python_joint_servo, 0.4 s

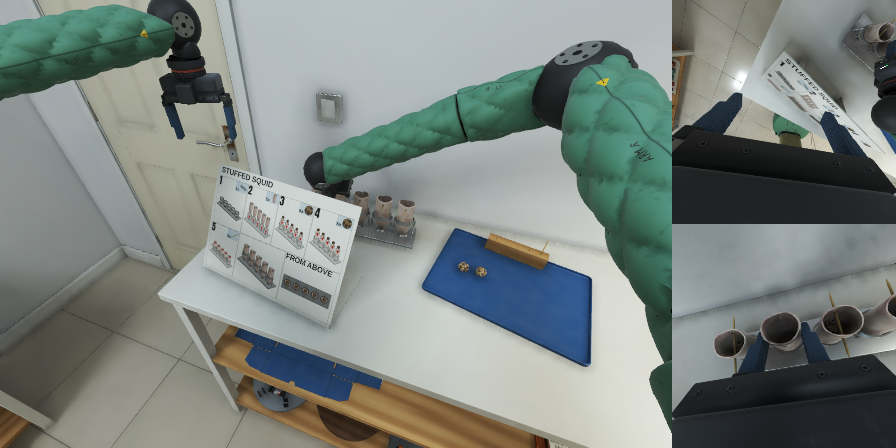R joints 104 15 -124 91 57 -67 -70, 938 -7 128, 64 -23 -73, -34 -94 0, 44. L joints 105 50 -93 98 -80 97 -132, 806 300 374, 0 0 -100, 0 -100 0, 110. Torso joints 732. Base. Camera 153 4 641, 77 0 -63, 0 -100 0
right.servo_j([1.816, 0.260, -2.172, 1.580, 0.994, -1.162, -1.222])
right.gripper.move(0.044)
left.servo_j([1.838, 0.881, -1.618, 1.703, -1.390, 1.701, -2.312])
left.gripper.move(0.110)
torso.move(0.732)
base.move(0.000, 0.000, 0.000)

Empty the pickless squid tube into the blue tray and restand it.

right.servo_j([1.803, 0.257, -2.175, 1.572, 0.982, -1.158, -1.216])
right.gripper.move(0.034)
